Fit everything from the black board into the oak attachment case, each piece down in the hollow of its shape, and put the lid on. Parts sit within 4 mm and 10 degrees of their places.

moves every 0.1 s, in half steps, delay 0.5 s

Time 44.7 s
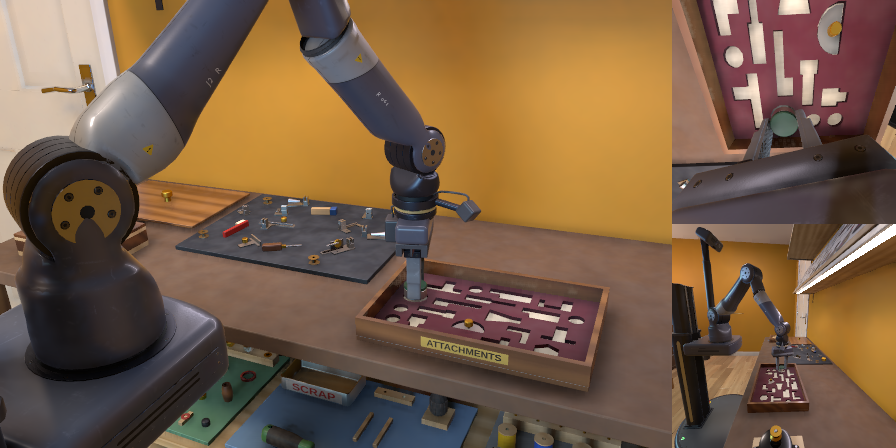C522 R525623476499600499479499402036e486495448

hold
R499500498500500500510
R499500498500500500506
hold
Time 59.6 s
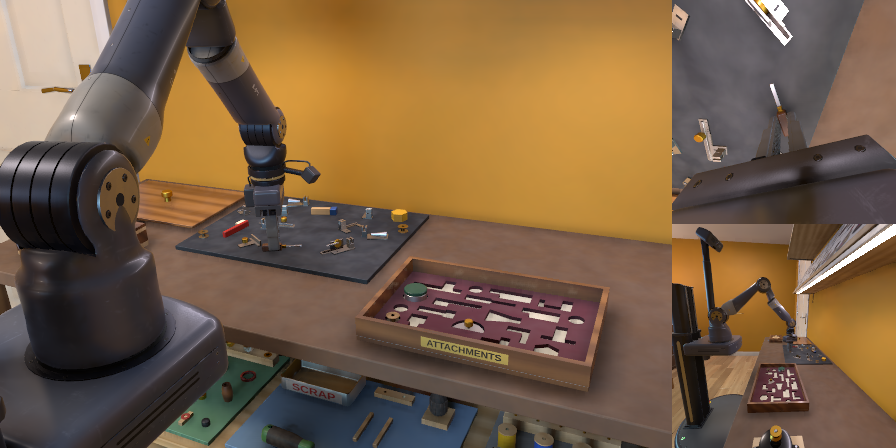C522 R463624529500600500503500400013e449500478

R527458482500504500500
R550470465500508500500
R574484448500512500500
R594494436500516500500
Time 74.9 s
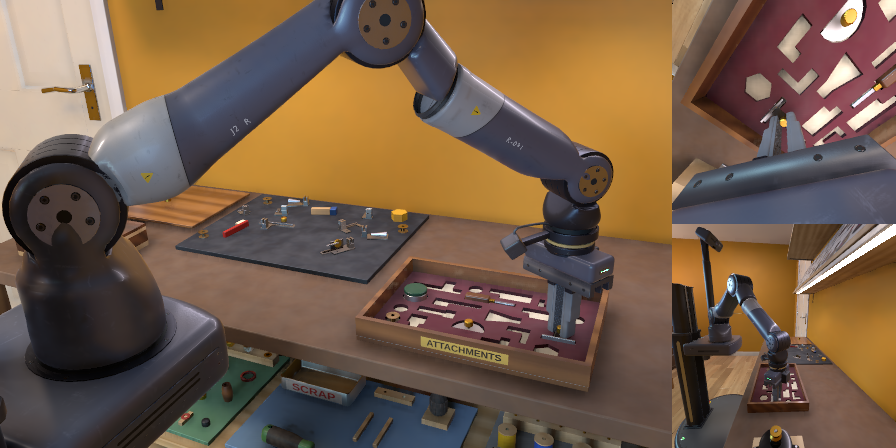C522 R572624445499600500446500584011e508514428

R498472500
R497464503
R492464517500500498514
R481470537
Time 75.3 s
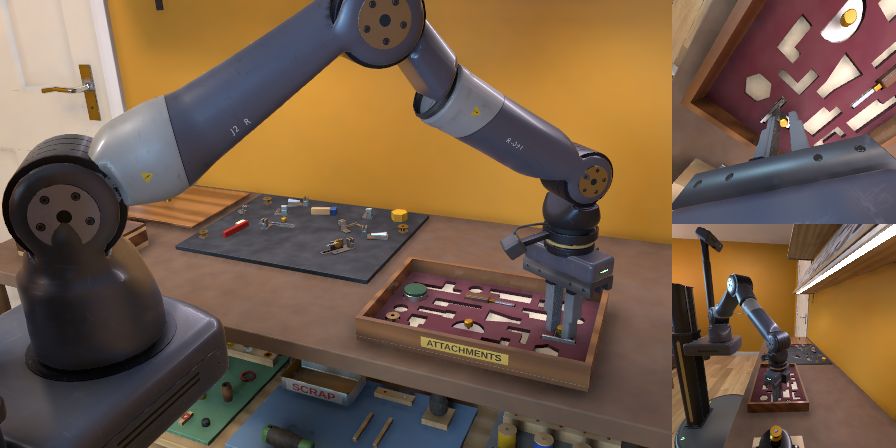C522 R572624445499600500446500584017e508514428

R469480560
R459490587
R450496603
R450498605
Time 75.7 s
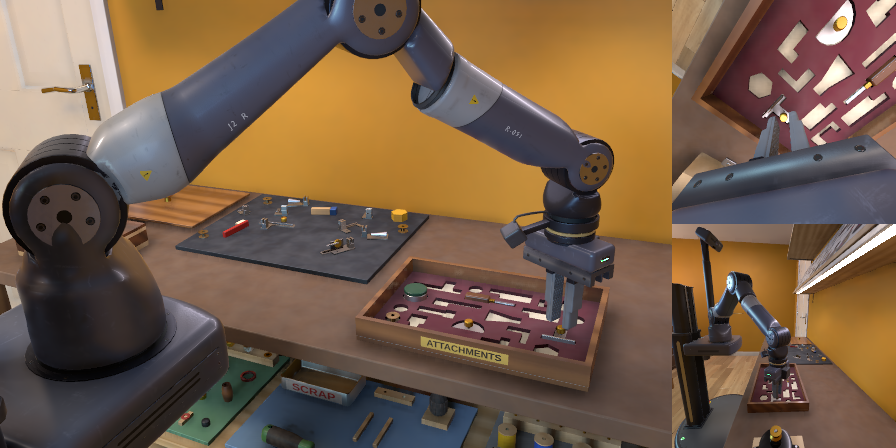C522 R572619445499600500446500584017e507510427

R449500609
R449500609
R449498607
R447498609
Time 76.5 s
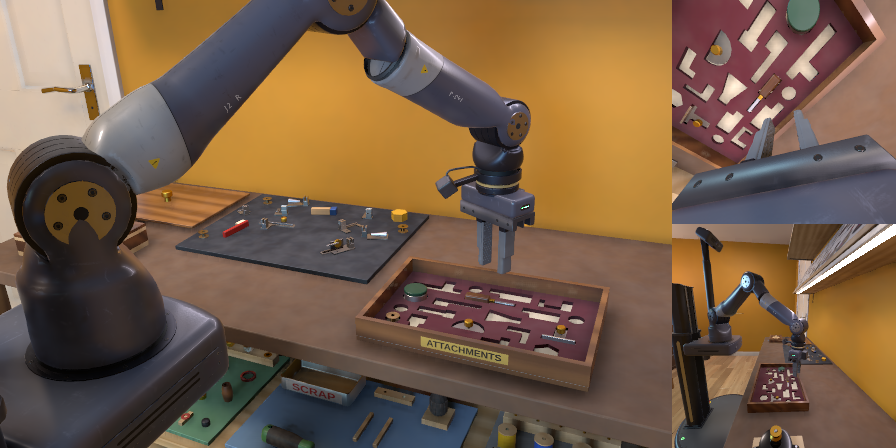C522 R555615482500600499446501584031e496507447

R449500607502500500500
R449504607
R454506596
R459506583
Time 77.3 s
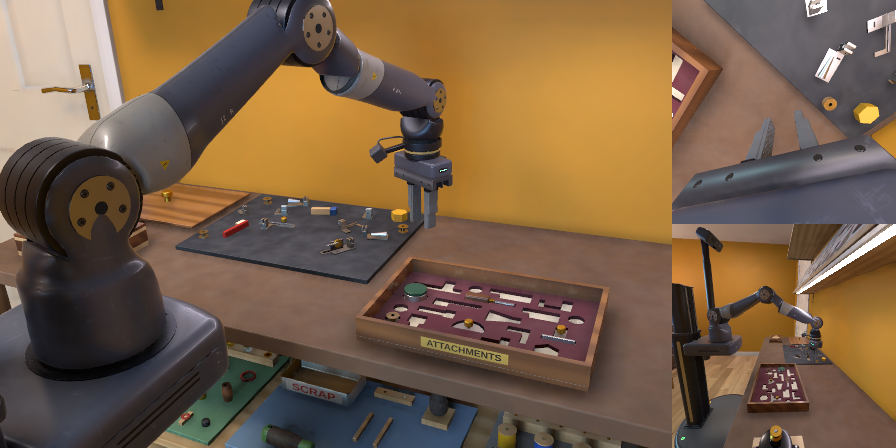C522 R533615531500600499446501584031e484521472

R498500500
hold
hold
hold
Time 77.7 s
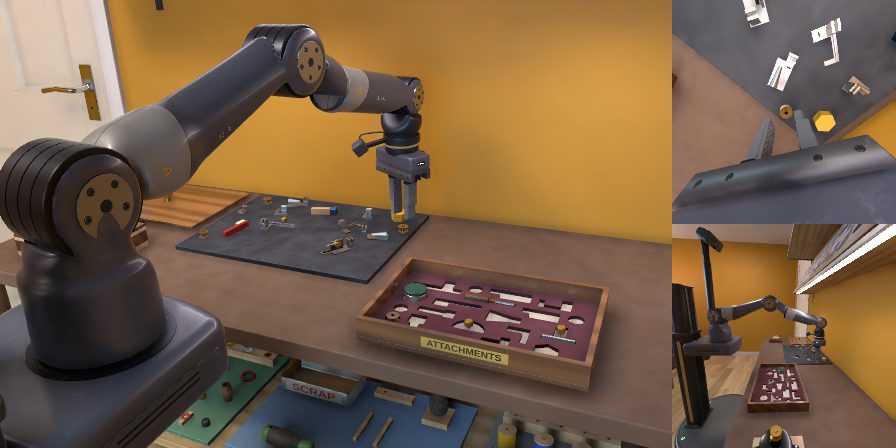C522 R526617544500600499446501584031e480531479

hold
R501498496
hold
hold
hold
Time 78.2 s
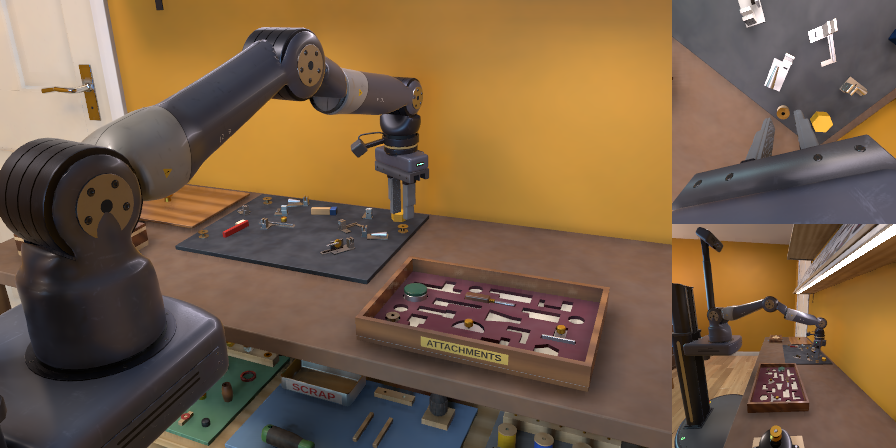C522 R526617545500600500446500584031e480532479

R500510498
R500520498
R500526498
R500524500
R498516500
R499508498
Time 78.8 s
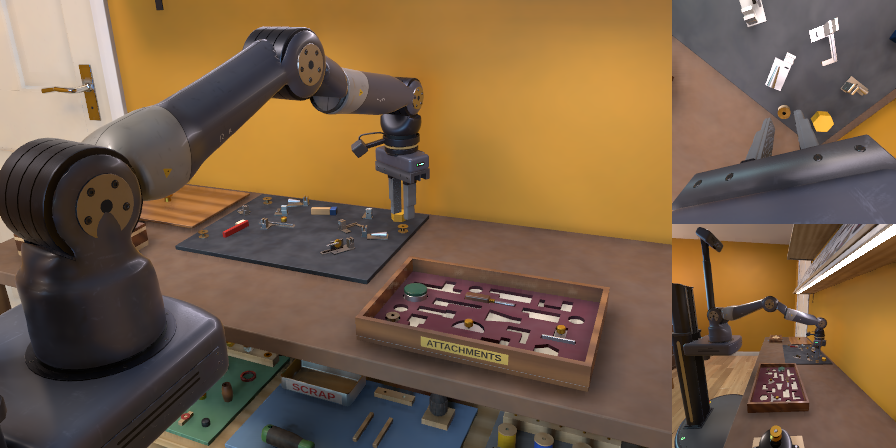C522 R526617545500600500446500584031e480532479

hold
R500500498
R500498500500500500482
hold
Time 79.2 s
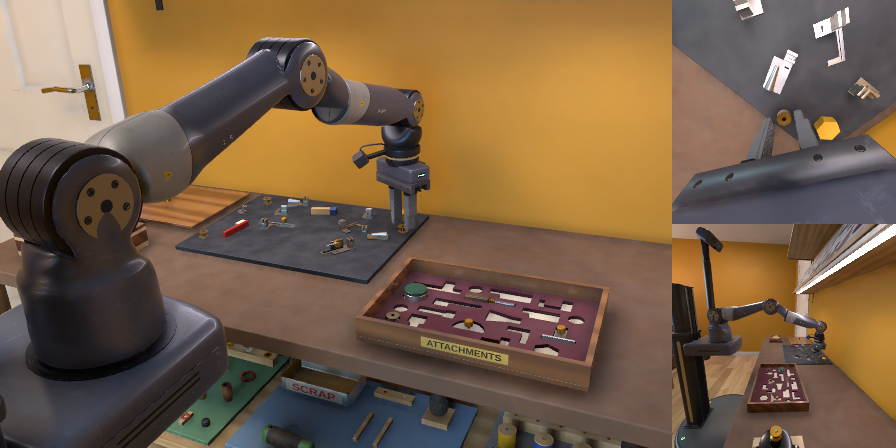C522 R526623545500600500446500584031e481535480

R499498498
hold
hold
R500498498500500500493
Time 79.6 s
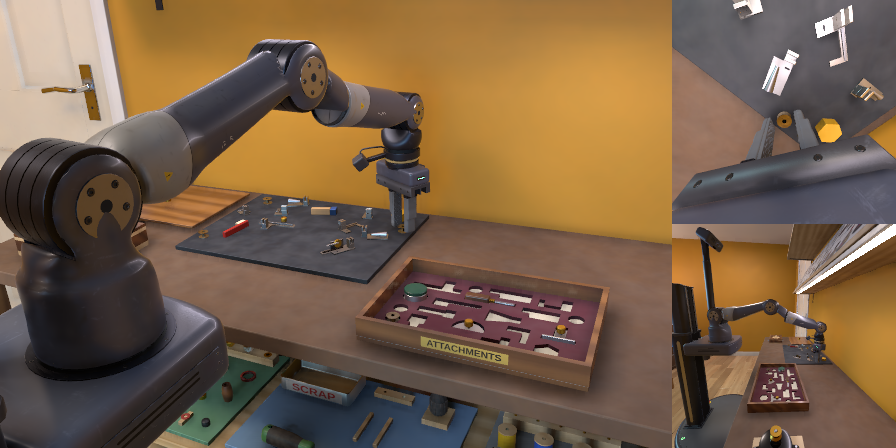C522 R526624545500600500446500584030e481536480

R500498498500500500504
hold
hold
hold
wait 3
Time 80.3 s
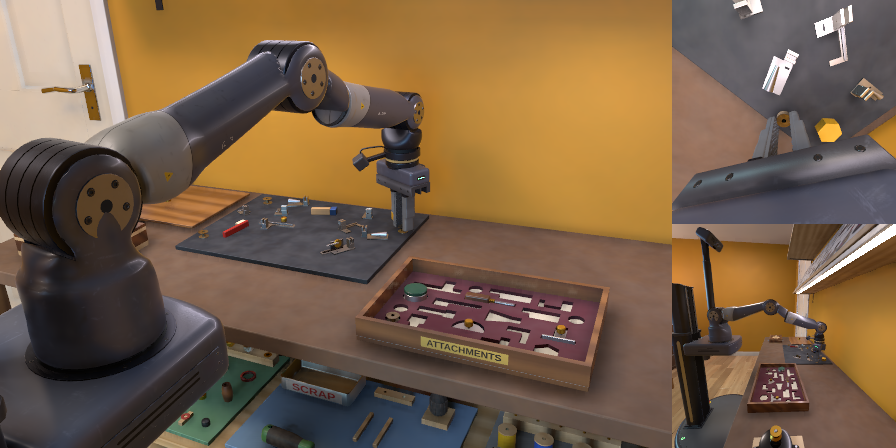C522 R526624545500600499446500584019e481536480

R498488500
R499474498
R499460496
R499454487
R496458466500494500500
R494470439500488500500
R491484407500482500500
R487494382500478502500
R484496369500476502500
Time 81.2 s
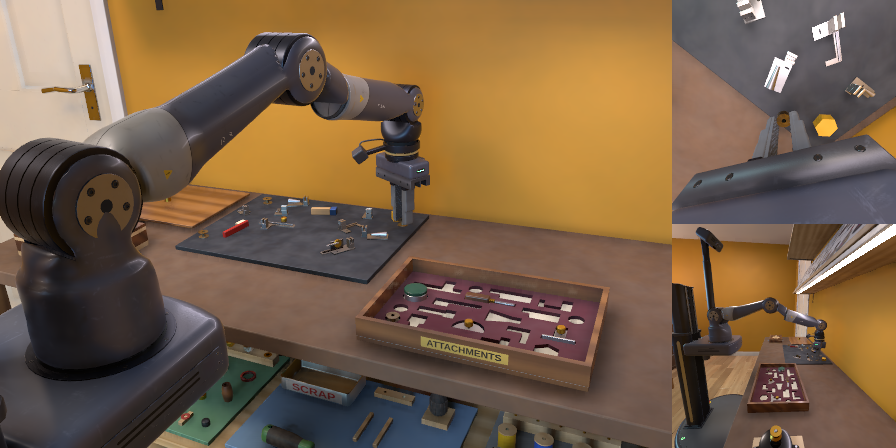C522 R526619544500600500446500584019e480533479

R486498363500474500500
R485500365498474500500
R485502367498474501500
R485504365498474501500
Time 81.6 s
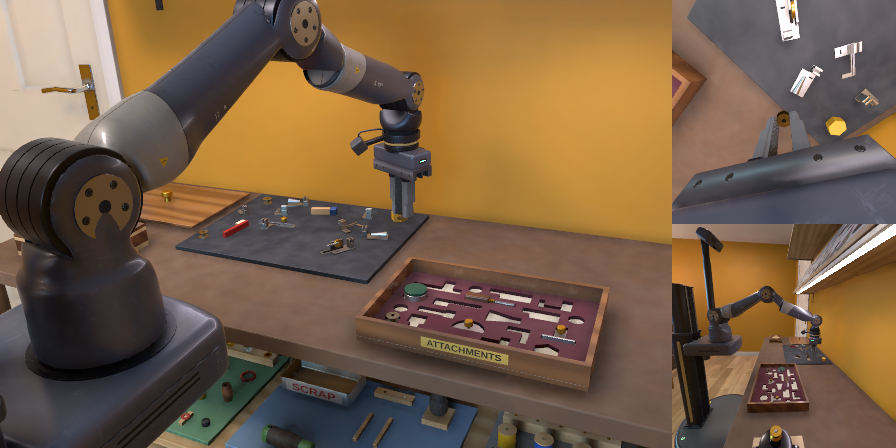C522 R525613532500600500439500579019e480515472

R485508367498474500500
R486510386498478500500
R491510411500482500500
R493508443500488500500
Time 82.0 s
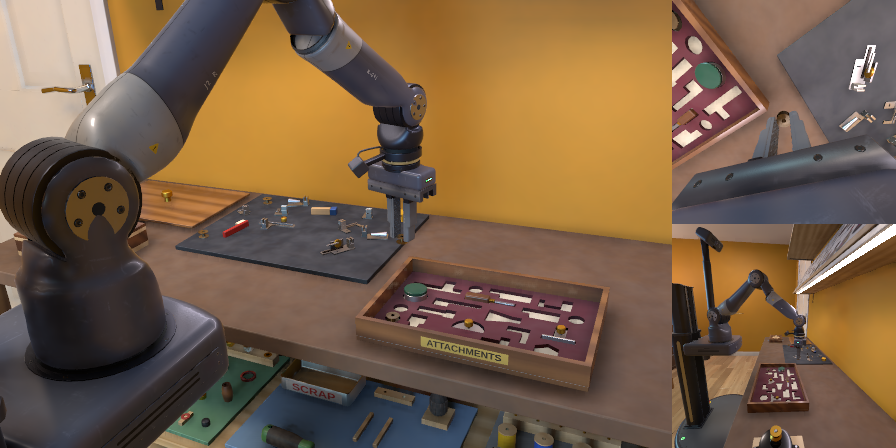C522 R522613503500600501425500566019e479496458

R497504470
R498502489
hold
hold
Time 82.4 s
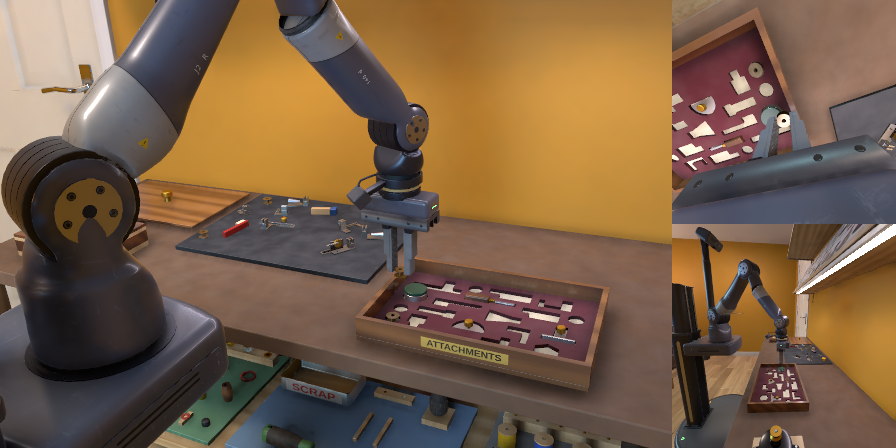C522 R519614475500600500414500550019e480487445

R500498500
hold
hold
hold
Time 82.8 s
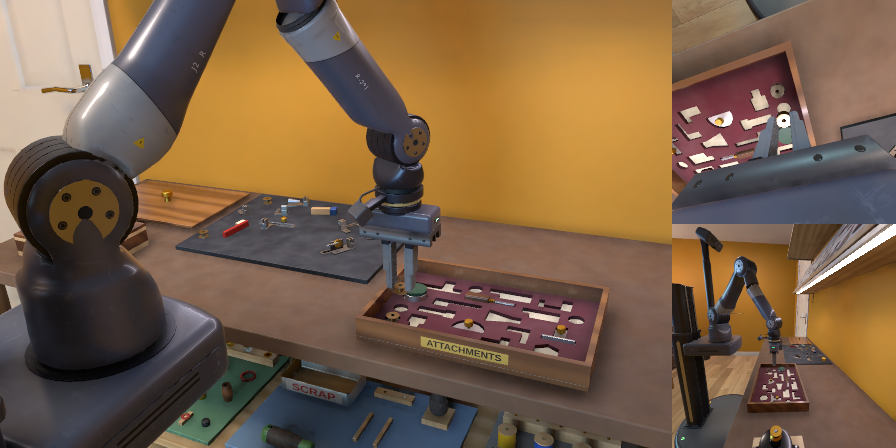C522 R518616467500600500411499546019e481486441

R500500502
hold
hold
R499498498
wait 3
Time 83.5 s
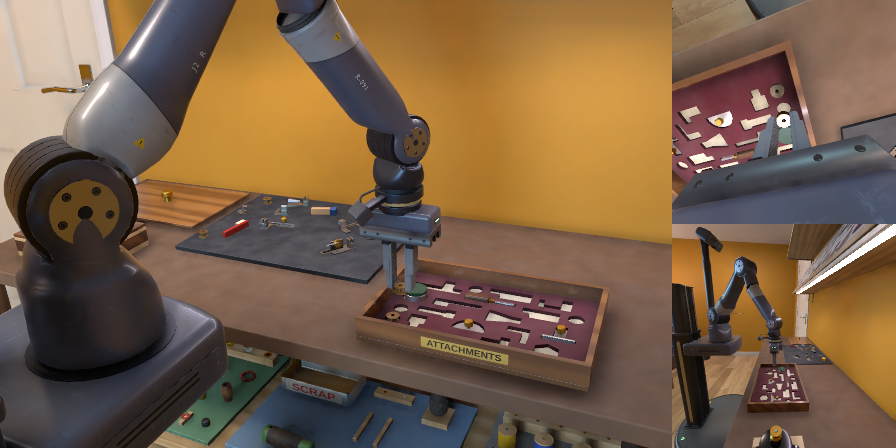C522 R518616468499600500411499546019e481486442

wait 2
R500514500
R500526500
R500530500
R499526498
R499518498
R500512500
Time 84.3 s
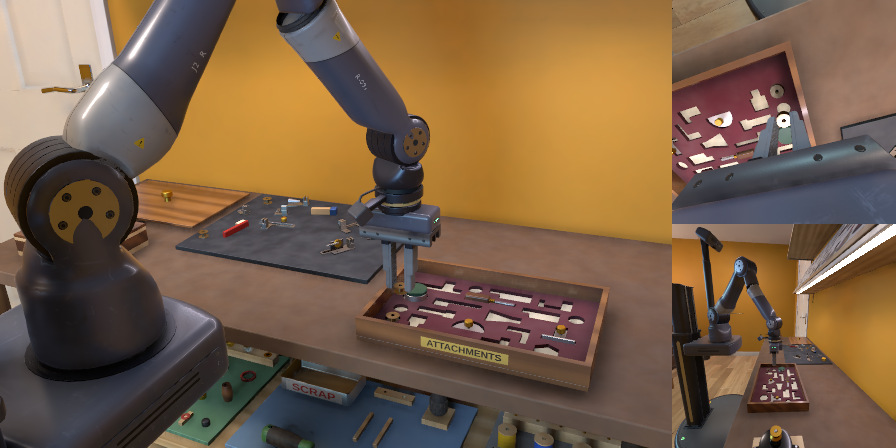C522 R518616467500600500411500546019e481486442

R500508500
R498506500
R499504498
hold
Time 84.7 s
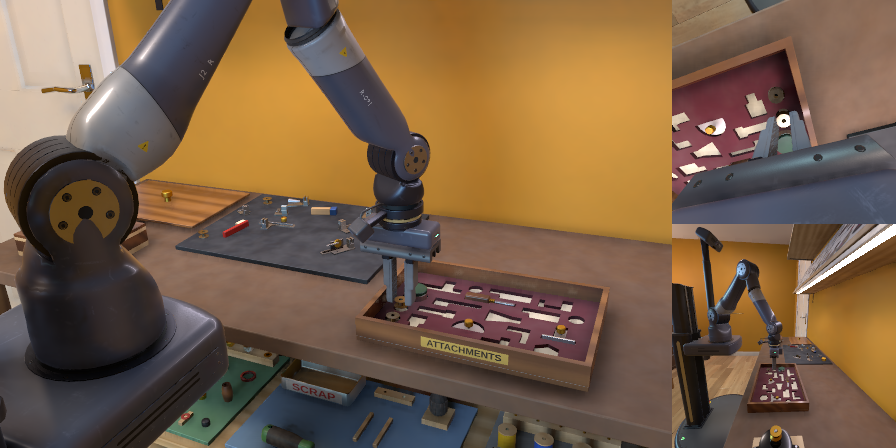C522 R518622467499600500411499546019e484490444

hold
R500500498500500500510
R500500498500500500506
hold
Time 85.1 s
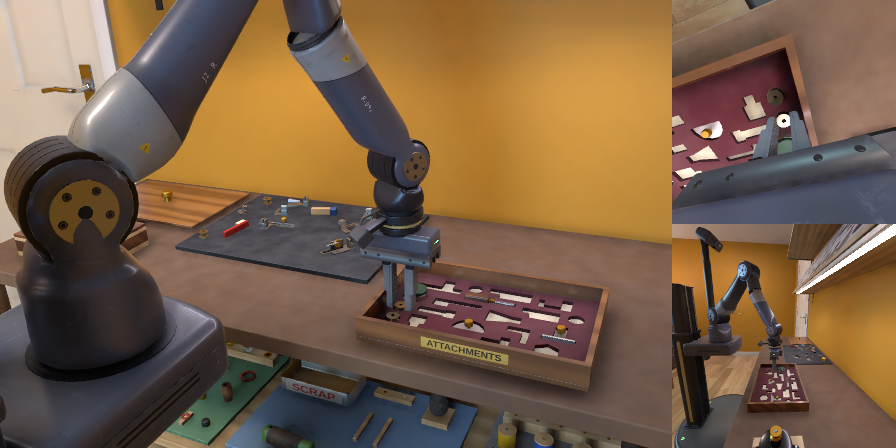C522 R518624468500600500411500546019e485492445

hold
R498494500
R498486500
R498474500
R496464501
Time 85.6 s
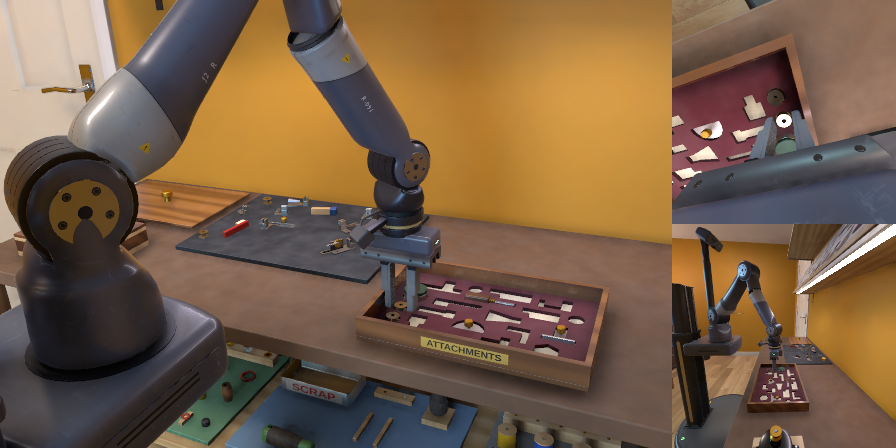C522 R518624467499600500411499546029e485492444

R485464511500500500506
R469472527
R448482547
R427490565
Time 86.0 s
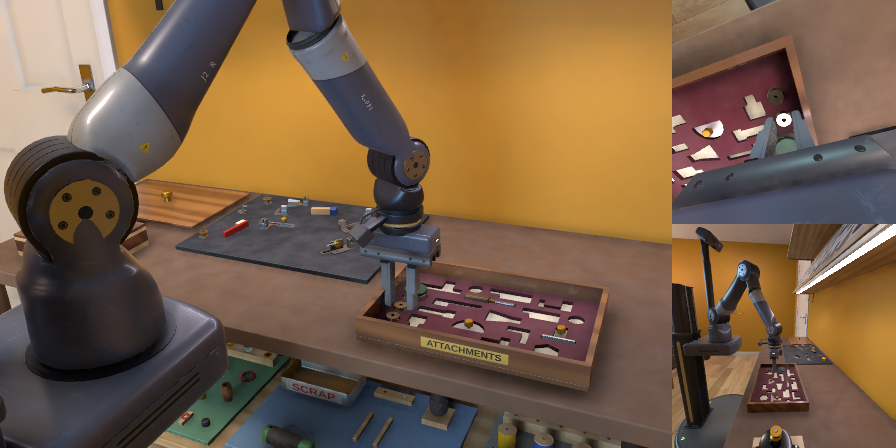C522 R518623468499600500411499546025e484491444

R414498574
R411500577
R409498581
R408498583
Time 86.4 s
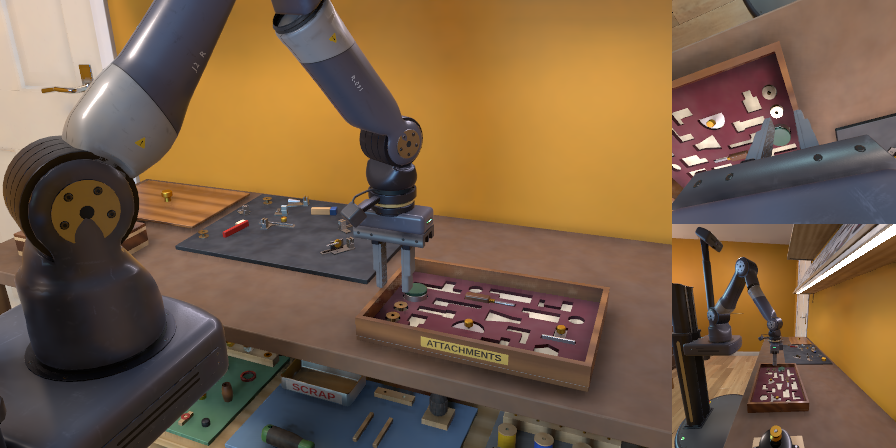C522 R515616470499600500411500546031e479486444

R410498581
R409500581
R407500580
R409500579
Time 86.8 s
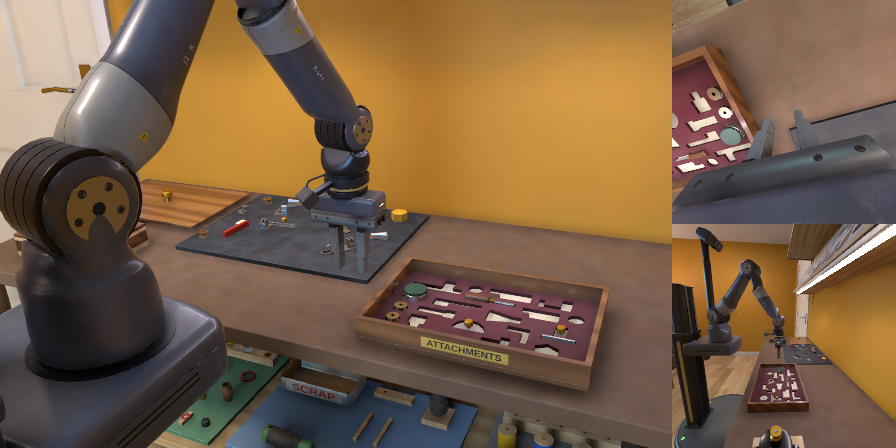C522 R497615486500600500411500546031e469485453

R409498581
R411500579
R409500581
R411500577
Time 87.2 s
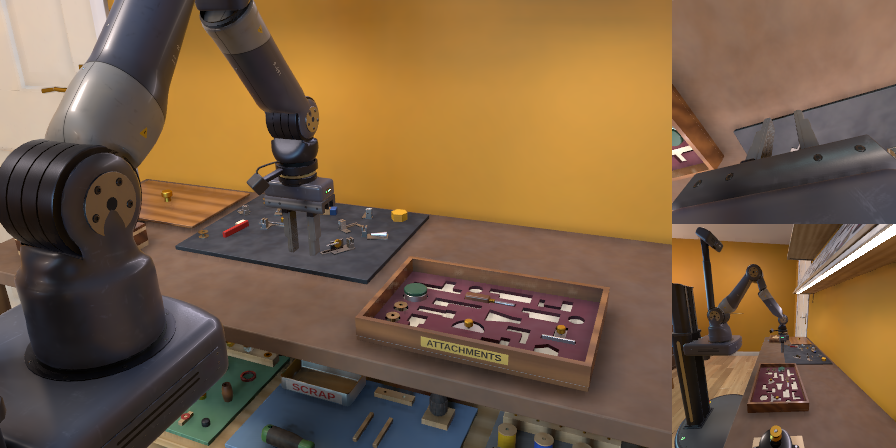C522 R477615504500600500411500546031e456486463

R411500579
R411502579
R419506571
R430506559
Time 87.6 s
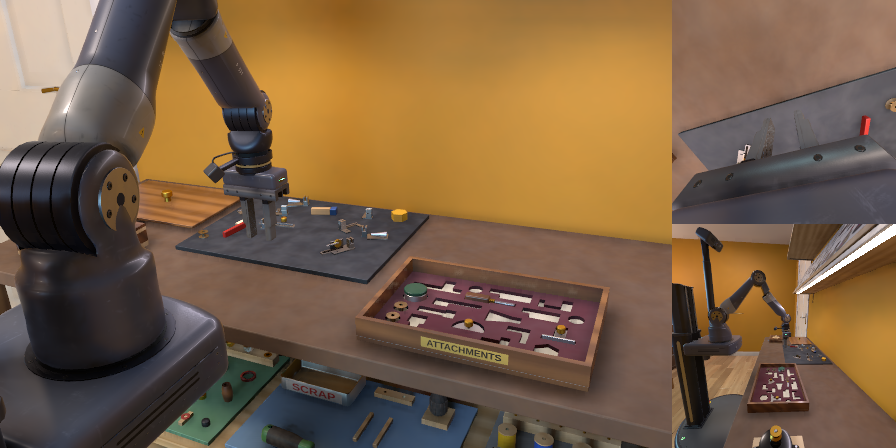C522 R457615523500600499411501546031e444490472

R451506542
R474504523
R490502508
hold
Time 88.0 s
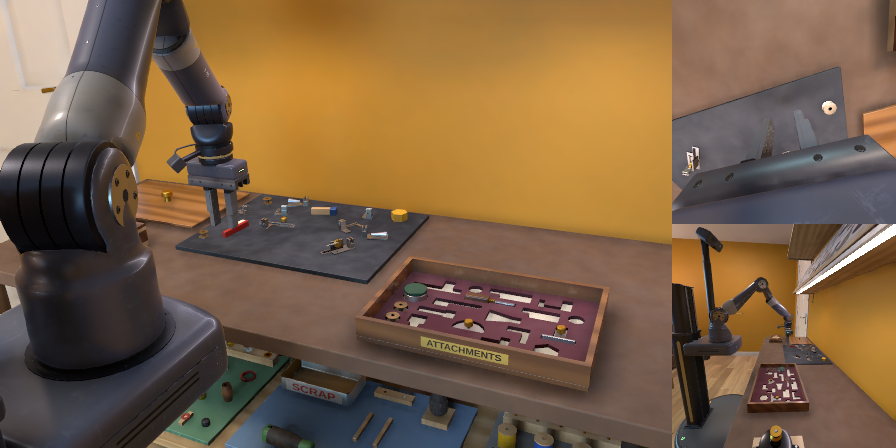C522 R437616540500600499411501546031e433498480

hold
hold
hold
hold
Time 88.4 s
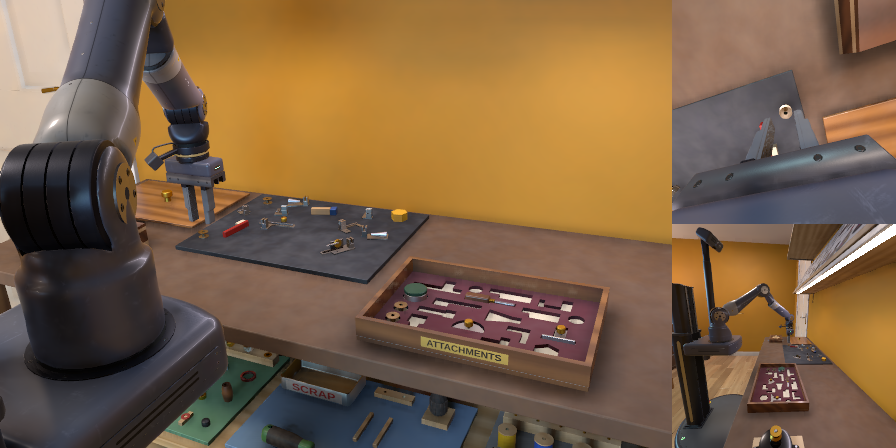C522 R425617550500600499411501546031e427505485

R503496497
hold
R503498497
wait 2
R501508496
R501520496
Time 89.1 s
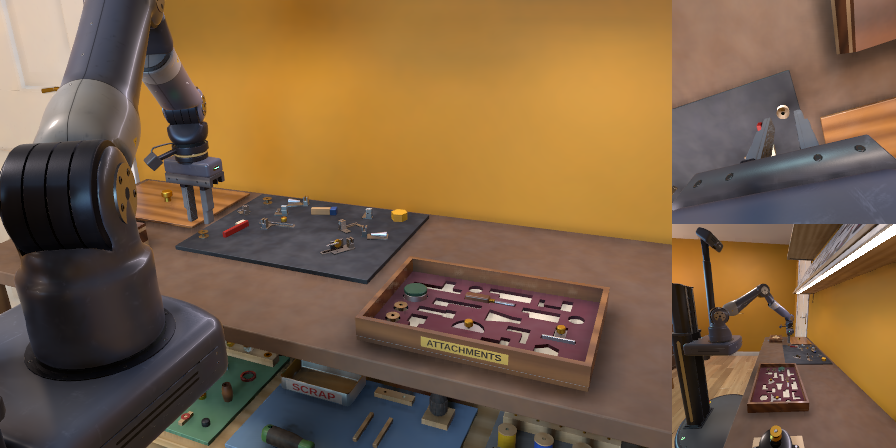C522 R425617551500600500411500546031e427505485

R501526496
R500522498500500500500
R500516498
R500510498
hold
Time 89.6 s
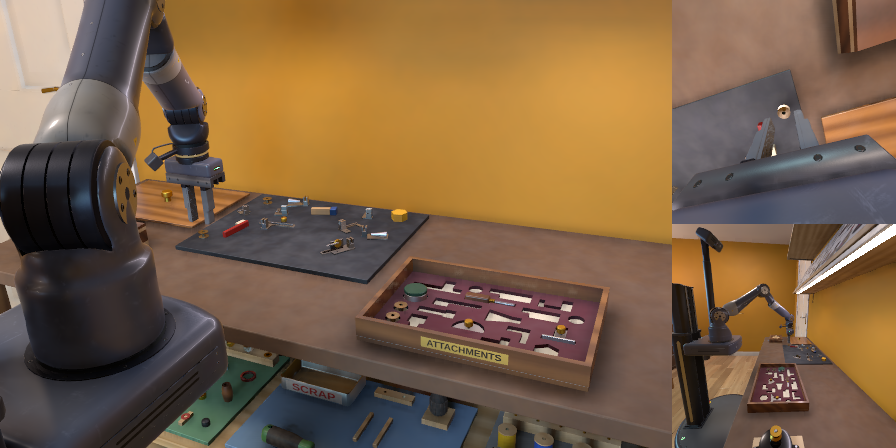C522 R425618550500600500411500546031e427506485

hold
R500498498500500500482
hold
hold
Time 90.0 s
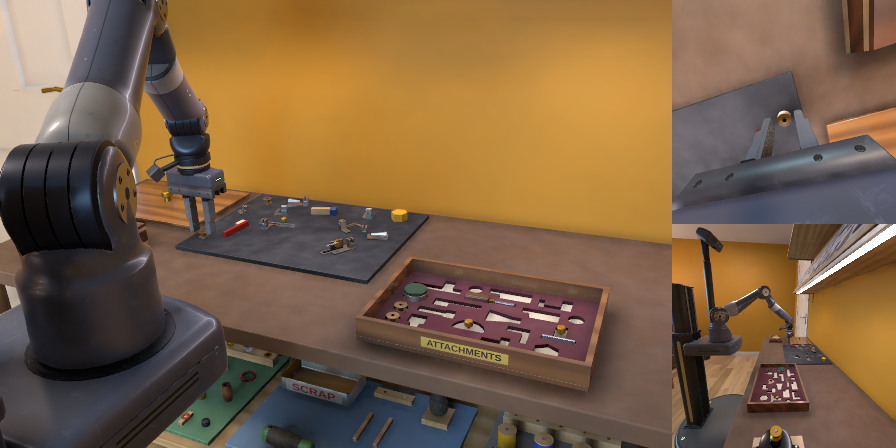C522 R425624550500600499411500546031e427509487

hold
hold
R503496497500500500493
R503496497500500500504
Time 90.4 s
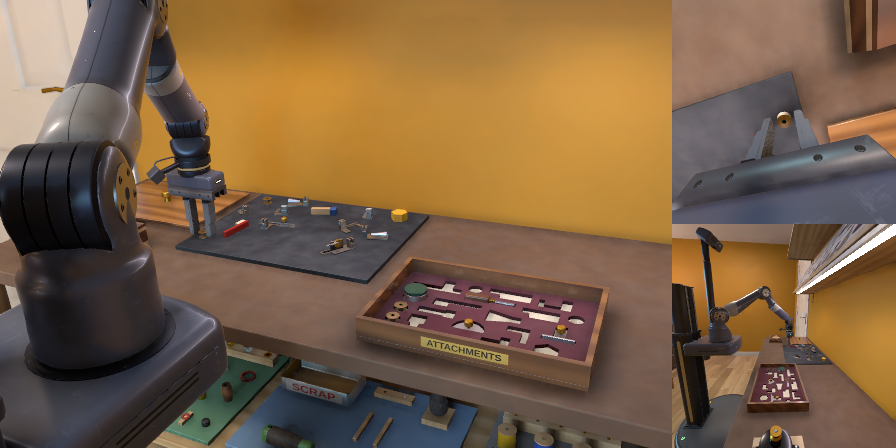C522 R425624550500600499411500546028e427510487

R500498498
hold
hold
hold
R500486498
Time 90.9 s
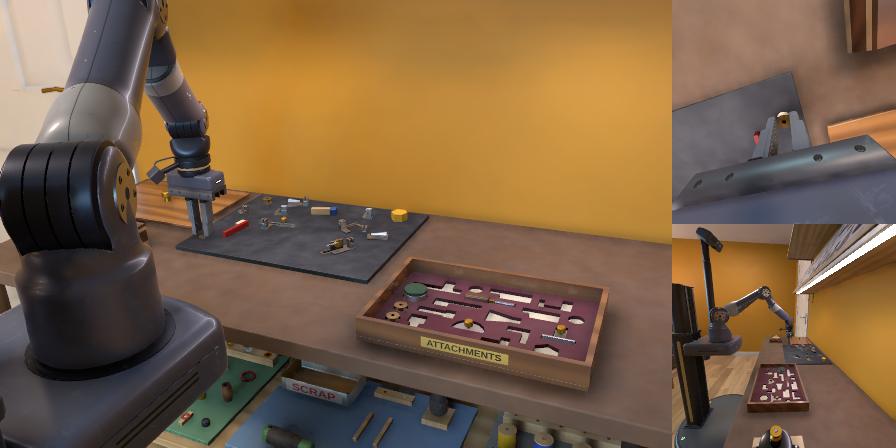C522 R425624550500600499411501546019e427510487

R501474496
R503462495
R510456492
R528458484
R550468471
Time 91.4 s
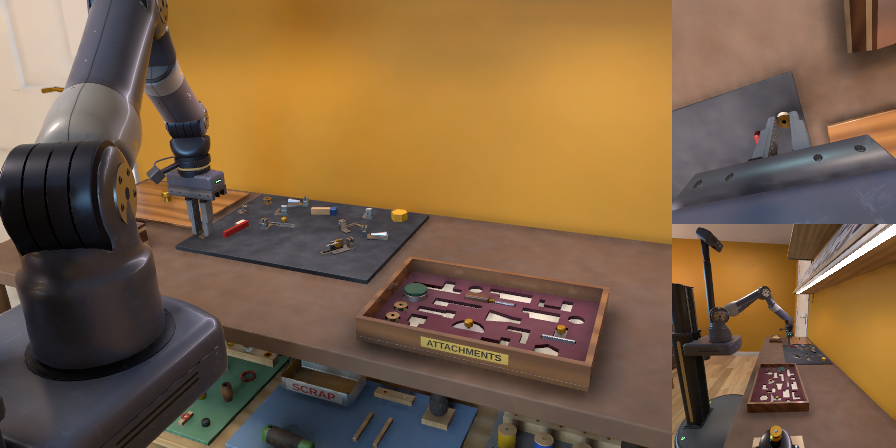C522 R425624550500600499411501546019e427510487

R575484454
R596492443
R608498437
R608498436
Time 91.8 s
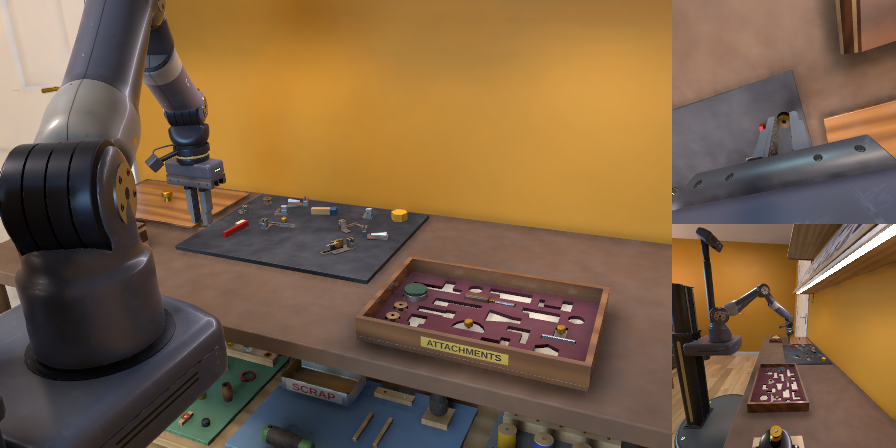C522 R426617550500600499411500546019e427505485

R611498434
R608498436
R610500436
R610498436
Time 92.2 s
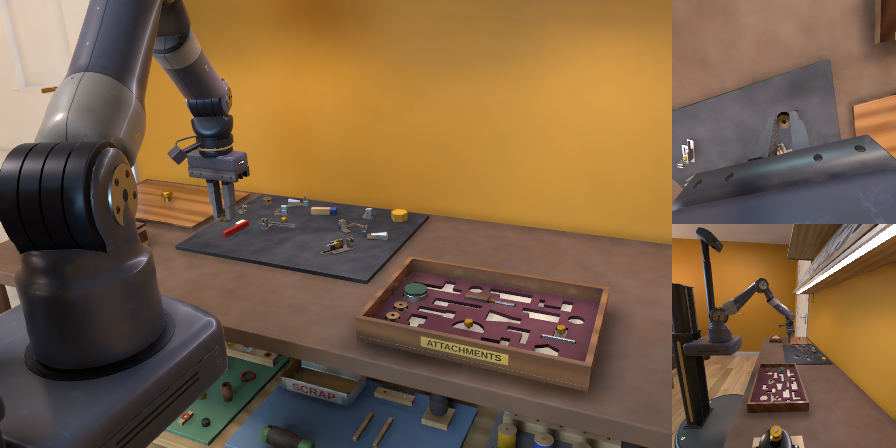C522 R442613541500600499411500546019e436497479

R608498436
R608498436
R610498436
R608498436
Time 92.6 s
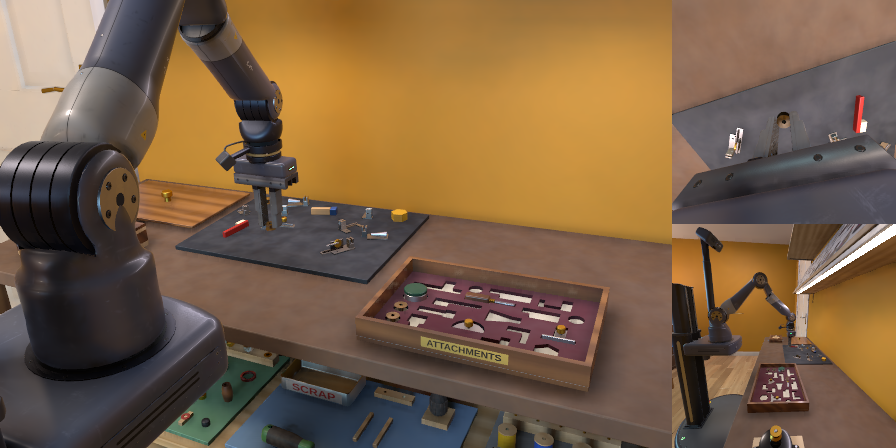C522 R466613527500600499411500546019e449492472

R609500434
R608500437
R608500437
R608500436
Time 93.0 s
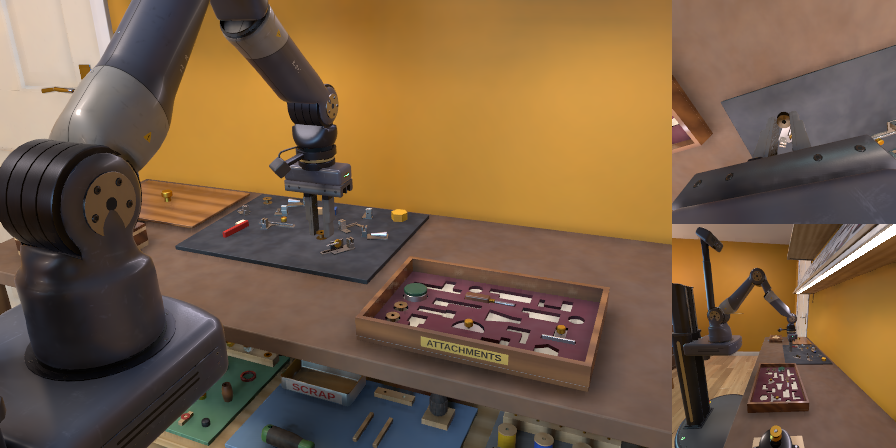C522 R490613513499600500411500546019e463491465

R608502436
R606506437
R589510447
R570510459
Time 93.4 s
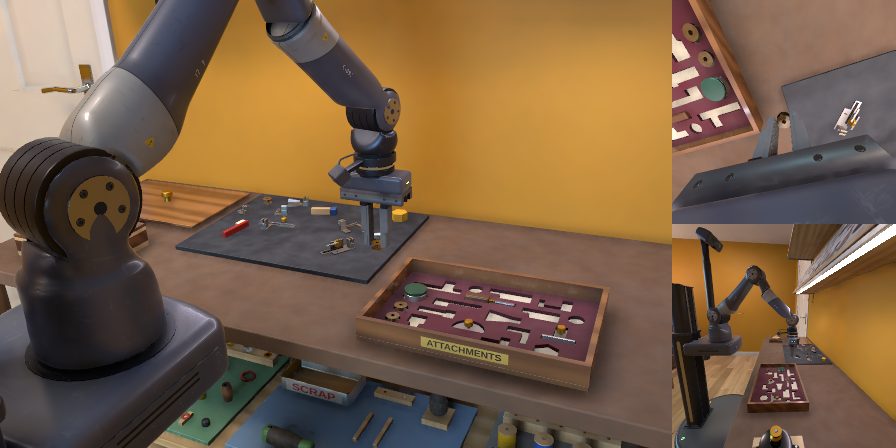C522 R514613499499600500411499546019e476493457

R546508472
R522504487
R507500496
hold
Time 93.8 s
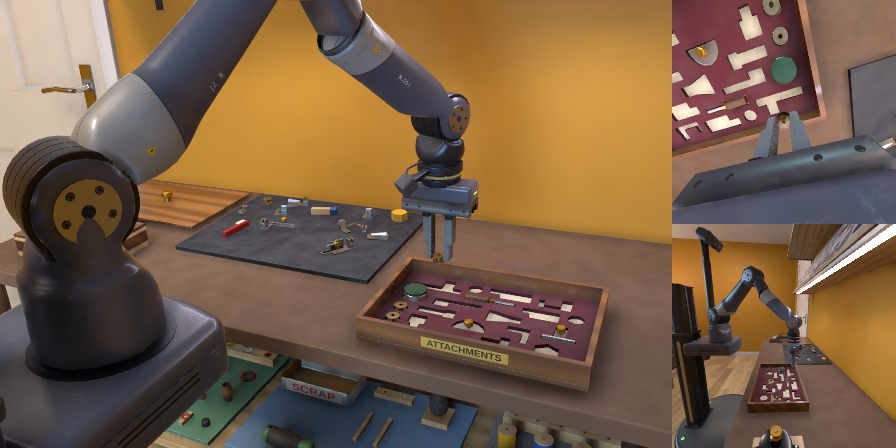C522 R538614485499600500411499546019e488498449

hold
hold
hold
R496498501
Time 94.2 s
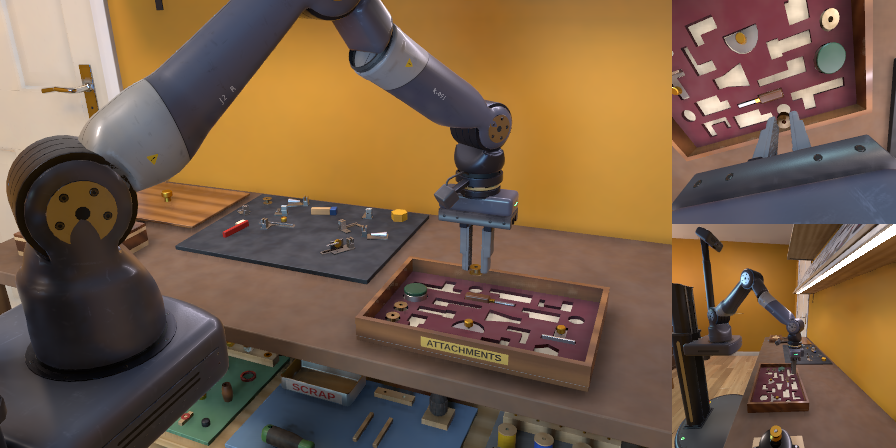C522 R549616479499600500411500546019e494503446

hold
hold
hold
hold
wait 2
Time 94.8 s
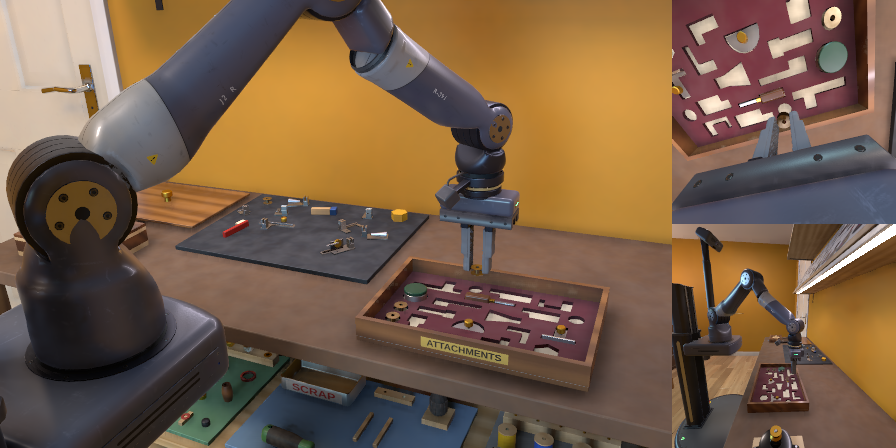C522 R549616479500600499411500546019e494503446

R499514498
R499526498
R499530498
R498524500
R498518500
R498514500
R498508500
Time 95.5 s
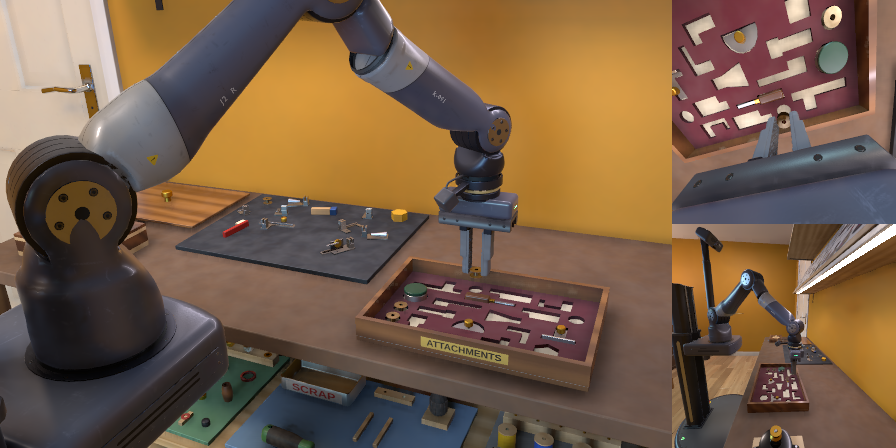C522 R549618479499600499411500546019e495503446

R499506498
hold
hold
hold
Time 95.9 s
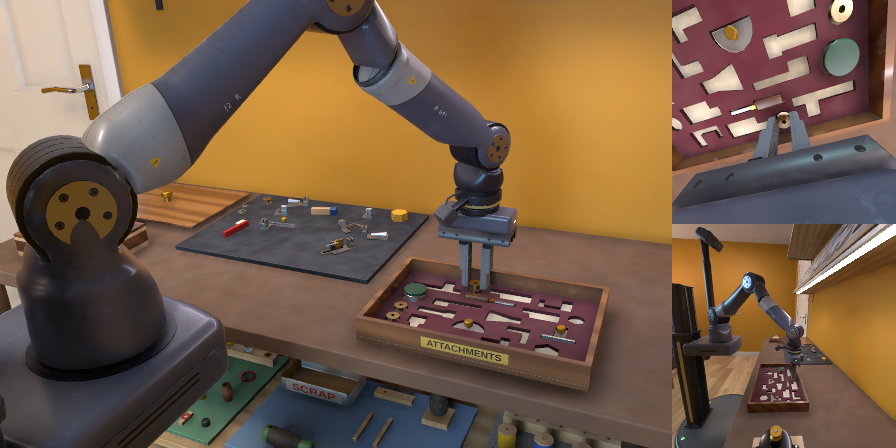C522 R549623479500600499411500546019e496507447

R500498500500500500510
R500498500500500500506
hold
hold
R498494500
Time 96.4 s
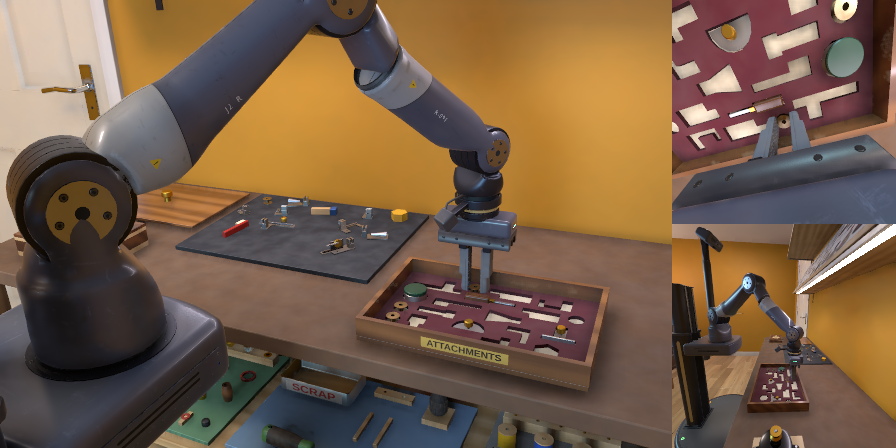C522 R549624479500600500411500546019e497508447

R498484500
R498474500
R496464501
R483462510502500500505
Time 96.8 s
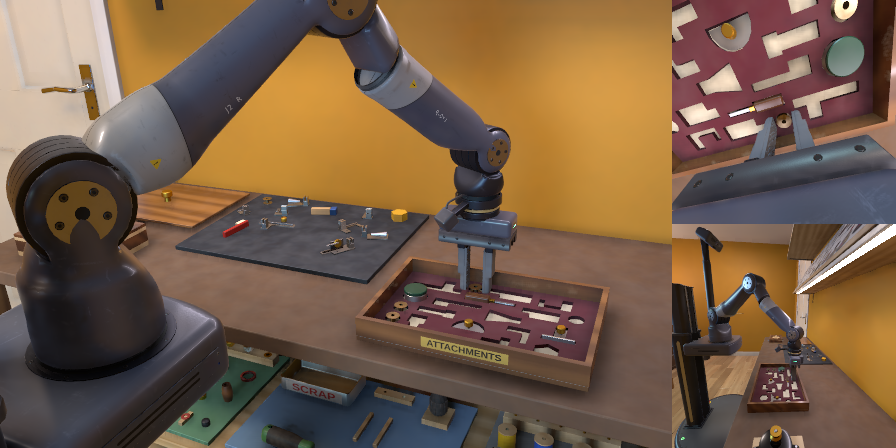C522 R549624479499600499411500546025e497508447

R463470526502502500500
R440480545
R417490562500502500500
R405498572500504500500
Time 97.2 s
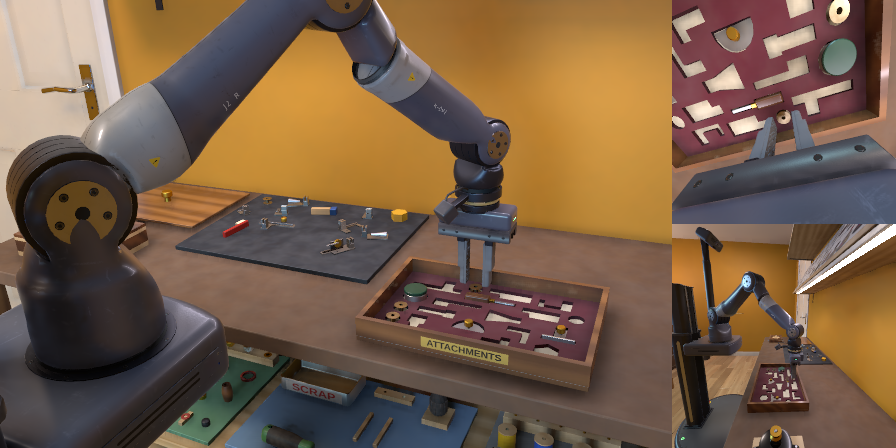C522 R549621479500600499411500546025e496506447

R397498578500504500500
R397498578500504500500
R394498579500504500500
R397500578500504502500
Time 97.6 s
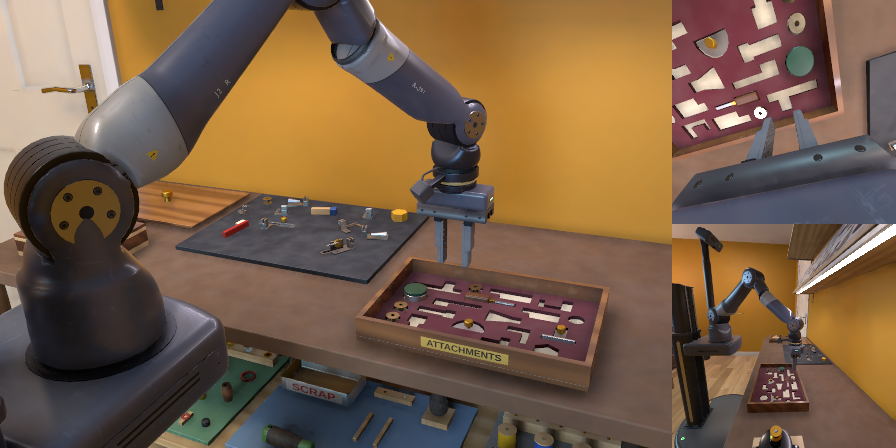C522 R539615487499600500412499547030e490500449

R397498578501504502500
R397498578
R397498578500504500500
R397500576500504500500
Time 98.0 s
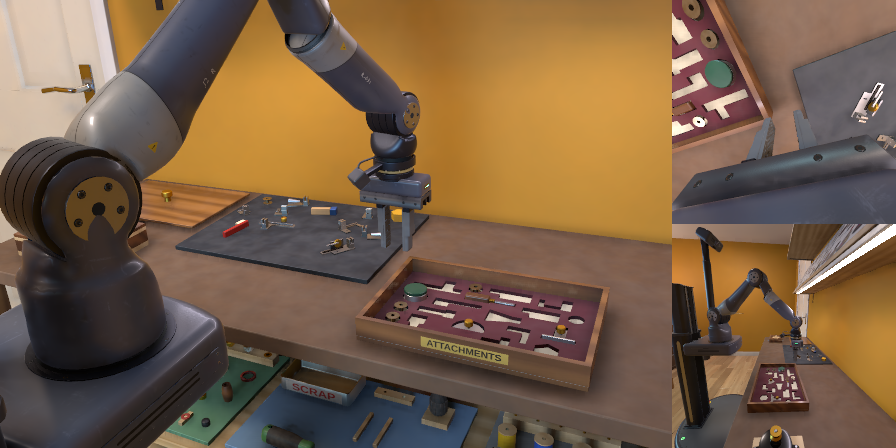C522 R517615504500600500413500550030e478497459

R397498576502504500500
R395498578
R397500578501504502500
R399502577
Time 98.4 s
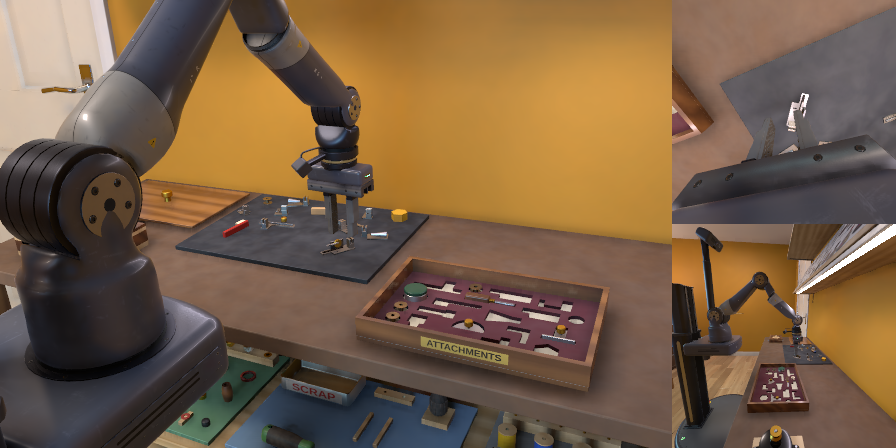C522 R494615522500600499415500552030e466497469

R399502577500504500500
R405504570
R420506559502502500500
R445506542
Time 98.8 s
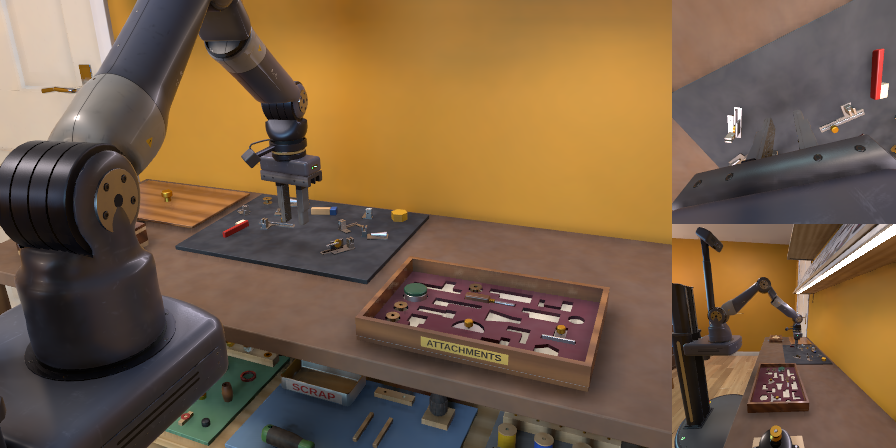C522 R471615540500600499416500554030e453500478

R472504522
R488502507
hold
hold
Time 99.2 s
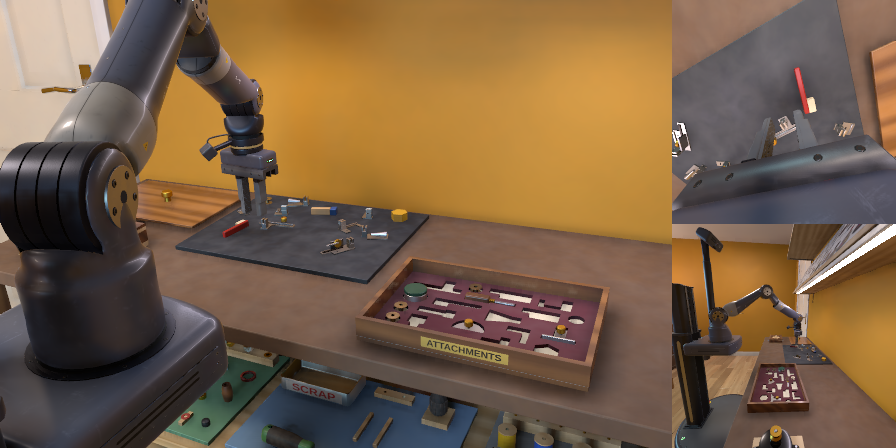C522 R449616556500600499418501557030e441509486

hold
hold
R500498498500502500500
R503498497
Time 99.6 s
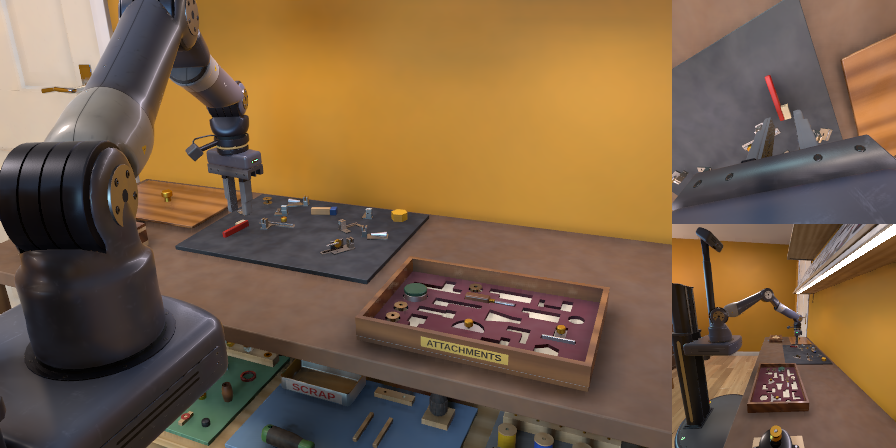C522 R443617561500600499418500557030e437514489

hold
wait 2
R502508499
R502520499
R500526498
